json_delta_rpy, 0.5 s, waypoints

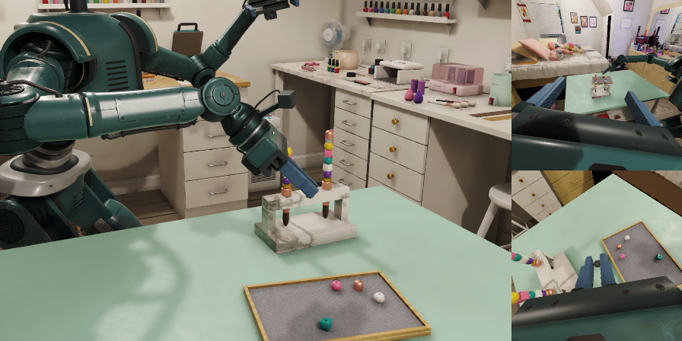R 563 -377 158, 72 6 -69, 8 -100 0, 13. L 450 288 421, 27 -96 -10, -95 -24 -22, 110. Base. Camera 569 -1219 470, -11 94 -32, 99 11 0

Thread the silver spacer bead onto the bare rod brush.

{"right": {"position": {"x": -50.4, "y": 90.6, "z": 58.7}, "rotation": {"roll": 0.2, "pitch": 0.2, "yaw": 15.2}, "grip": 0.09}, "left": {"position": {"x": -0.1, "y": 0.1, "z": 0.0}}}
